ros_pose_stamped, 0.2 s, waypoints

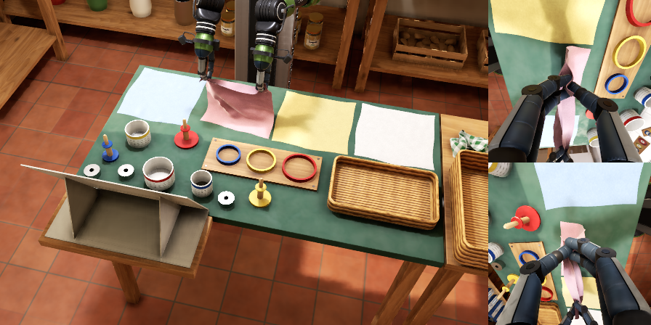R 468 -90 161, 10 0 -99, -99 0 -10, 0, tips 0 -4 144, 12 2 145, -12 4 146. L 469 93 151, 10 0 -99, 99 0 10, 0, tips 0 4 145, 12 -4 146, -12 -3 146. Base. Camera 1642 294 1187, -63 -13 -76, -23 97 1
right_pose: {position: {x: 0.4678, y: -0.0902, z: 0.1607}, orientation: {x: -0.706, y: 0.707, z: -0.036, w: 0.035}}
right_gripper: {position: 0.0000}
right_thumb: {thumb_x: 0.0000, thumb_y: -0.0042, thumb_z: 0.1443}
right_index: {index_x: 0.0115, index_y: 0.0017, index_z: 0.1454}
right_middle: {middle_x: -0.0115, middle_y: 0.0044, middle_z: 0.1458}
left_pose: {position: {x: 0.4687, y: 0.0934, z: 0.1514}, orientation: {x: 0.707, y: 0.706, z: 0.036, w: 0.038}}
left_gripper: {position: 0.0000}
left_thumb: {thumb_x: 0.0000, thumb_y: 0.0035, thumb_z: 0.1450}
left_index: {index_x: 0.0115, index_y: -0.0042, index_z: 0.1462}
left_middle: {middle_x: -0.0115, middle_y: -0.0028, middle_z: 0.1462}
base: {forward: 0.0000, left: 0.0000, turn_left: 0.000}

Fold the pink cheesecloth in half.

right_pose: {position: {x: 0.4415, y: -0.0902, z: 0.1433}, orientation: {x: -0.705, y: 0.707, z: -0.038, w: 0.041}}
right_thumb: {thumb_x: 0.0000, thumb_y: 0.0267, thumb_z: 0.1223}
right_index: {index_x: 0.0115, index_y: -0.0216, index_z: 0.1315}
right_middle: {middle_x: -0.0115, middle_y: -0.0196, middle_z: 0.1318}
left_pose: {position: {x: 0.4419, y: 0.0935, z: 0.1331}, orientation: {x: 0.706, y: 0.706, z: 0.037, w: 0.041}}
left_thumb: {thumb_x: 0.0000, thumb_y: -0.0286, thumb_z: 0.1223}
left_index: {index_x: 0.0115, index_y: 0.0215, index_z: 0.1304}
left_middle: {middle_x: -0.0115, middle_y: 0.0232, middle_z: 0.1303}
base: {forward: 0.0001, left: 0.0000, turn_left: 0.000}
